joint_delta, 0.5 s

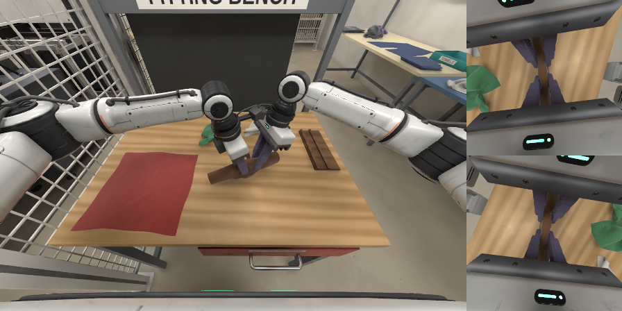R joints 76 30 -74 90 90 -89 -51, 476 -76 955, -9 24 -97, 94 33 0, 20. L joints 85 18 -87 95 84 -76 6, 461 -30 955, 8 -25 -97, -94 -33 0, 21. Torso joints 401. Base. Head 0 49. Camera 149 0 1368, 66 0 -75, 0 -100 0

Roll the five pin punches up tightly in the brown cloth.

R511527515556518480529496 L525497506536516485540495 T501 B500500500 E500500
